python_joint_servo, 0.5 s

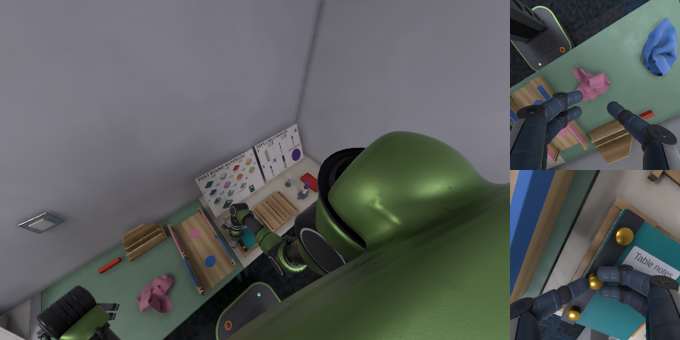R joints 2 3 67 31 -95 49, 409 -177 804, 0 -1 -100, 57 -82 1, 9, tips 0 -15 129, 12 11 131, -12 11 130. L joints 13 -11 129 -26 -87 -143, 402 341 1085, 0 0 -100, 57 82 0, 32, tips 0 25 145, 12 -24 147, -12 -24 147. Torso joints 813. Base. Head -39 50. Camera 93 -48 1814, 50 -40 -77, -62 -78 0
right.servo_j([0.032, 0.056, 1.161, 0.538, -1.655, 0.861])
right.gripper.move(0.009)
right.move_thumb(0.000, -0.015, 0.129)
right.move_index(0.012, 0.011, 0.131)
right.move_middle(-0.012, 0.011, 0.130)
left.servo_j([0.220, -0.190, 2.254, -0.449, -1.512, -2.502])
left.gripper.move(0.032)
left.move_thumb(0.000, 0.025, 0.145)
left.move_index(0.012, -0.024, 0.147)
left.move_middle(-0.012, -0.024, 0.147)
torso.move(0.813)
base.move(0.000, 0.000, 0.000)
head.move(-0.675, 0.873)

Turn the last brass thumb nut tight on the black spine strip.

right.servo_j([0.026, -0.176, 1.403, 0.694, -0.846, 1.933])
right.gripper.move(0.000)
right.move_thumb(0.000, -0.011, 0.128)
right.move_index(0.012, 0.007, 0.128)
right.move_middle(-0.012, 0.007, 0.128)
left.servo_j([0.220, -0.189, 2.252, -0.450, -1.512, -2.502])
